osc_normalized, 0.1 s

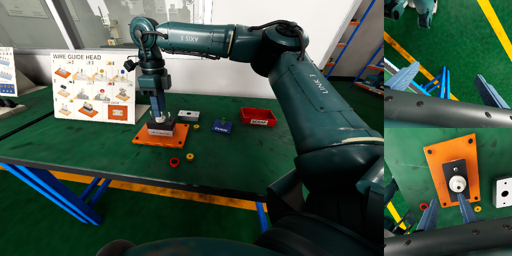R 496 -125 132, -1 0 -100, 80 -60 -1, 39. L 264 387 240, 0 0 -100, 0 100 0, 110. Base. Head -28 37. Camera 106 -41 345, 70 -37 -60, -47 -88 0

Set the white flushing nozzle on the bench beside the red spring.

[0.046, -0.005, 0.003, 0.000, 0.000, 0.000, 0.30, 0.000, 0.000, 0.000, 0.000, 0.000, 0.000, -1.00, 0.000, 0.000, 0.000, 0.000, 0.000]
